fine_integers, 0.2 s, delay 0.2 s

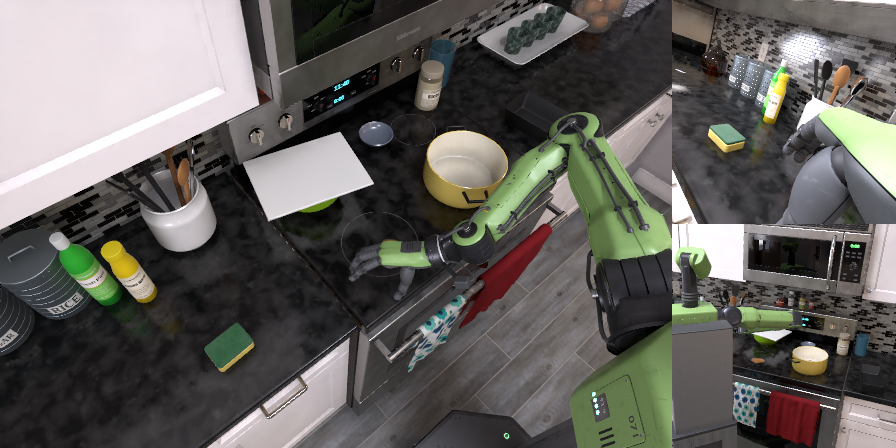R 438 -273 163, 38 23 -90, 92 -18 34, 90, tips 15 -6 124, 21 100 125, 4 99 125, -12 100 122. Camera 467 167 992, 7 -58 -81, -99 -12 -1
43787,-27337,16294,22525,19594,6924,9030,1521,-591,12418,2096,9951,12540,402,9927,12529,-1246,9963,12170

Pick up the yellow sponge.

48020,-26086,16827,22282,16895,10468,9031,1513,-611,12412,2102,9947,12542,399,9909,12529,-1250,9947,12172
